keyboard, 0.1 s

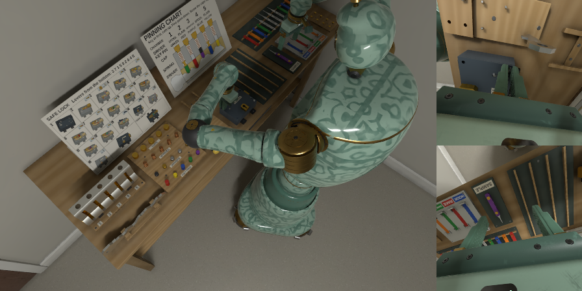R 338 903 961, 0 100 0, -75 0 -66, 83. L 61 1035 709, 0 100 0, -73 0 68, 7. Base. Camera 1950, 4 89 45, 100 -4 0

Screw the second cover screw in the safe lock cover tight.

L> w1 e13 x7
